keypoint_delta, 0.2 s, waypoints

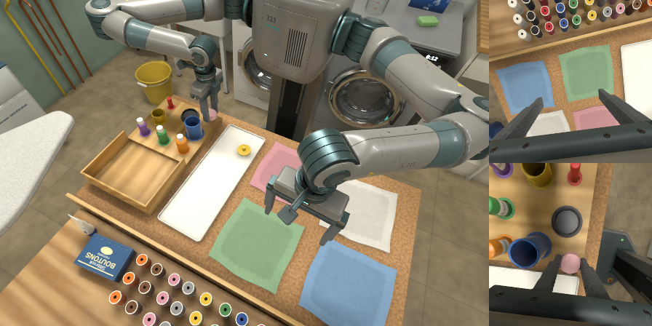R -115 722 715, 0 100 -1, 49 0 87, 44. L 127 580 231, 0 100 0, -85 0 53, 128. Base. Camera 1585, 1 82 57, 100 -2 0

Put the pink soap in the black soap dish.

R491500504504500507498499497 L500501500
